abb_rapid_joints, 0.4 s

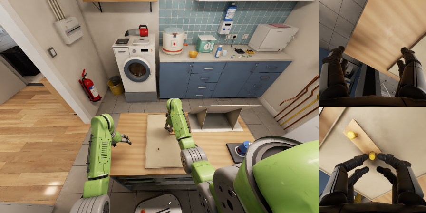R joints 4 2 43 58 134 129 4, 538 -227 911, 0 0 -100, -59 81 0, 19, tips 18 -17 145, 18 18 145, -18 17 145, -18 -17 145. L joints -7 -28 79 58 126 140 -118, 455 151 979, 0 0 -100, 31 -95 0, 126, tips 18 74 147, 18 -74 147, -18 -74 147, -18 74 147. Torso joints 806. Base. Camera 110 -21 1652, 66 -18 -73, -26 -97 0
T_ROB_R: MoveAbsJ [3.6,1.9,43.2,57.7,133.7,128.7,4.2], vmax, fine, tool0;
T_ROB_R: g_MoveTo 18.9;
T_ROB_R: Set_thumb [18.2,-17.3,145.3];
T_ROB_R: Set_index [18.4,17.7,144.7];
T_ROB_R: Set_middle [-18.4,16.7,144.7];
T_ROB_R: Set_ring [-18.4,-17.5,144.6];
T_ROB_L: MoveAbsJ [-7.2,-27.9,79.0,57.9,126.0,139.8,-118.4], vmax, fine, tool0;
T_ROB_L: g_MoveTo 126.1;
T_ROB_L: Set_thumb [18.4,74.0,146.6];
T_ROB_L: Set_index [18.4,-74.1,146.5];
T_ROB_L: Set_middle [-18.4,-74.1,146.5];
T_ROB_L: Set_ring [-18.4,74.1,146.5];
Set_torso [805.8];
Set_base [0.0,0.0,0.0];

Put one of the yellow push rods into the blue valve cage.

T_ROB_R: MoveAbsJ [3.6,1.9,43.2,57.8,133.7,128.6,4.2], vmax, fine, tool0;
T_ROB_R: g_MoveTo 22.1;
T_ROB_R: Set_thumb [18.2,-17.6,146.2];
T_ROB_R: Set_index [18.4,17.9,146.6];
T_ROB_R: Set_middle [-18.4,16.9,146.6];
T_ROB_R: Set_ring [-18.4,-17.3,146.4];
Set_base [0.0,0.2,0.0];
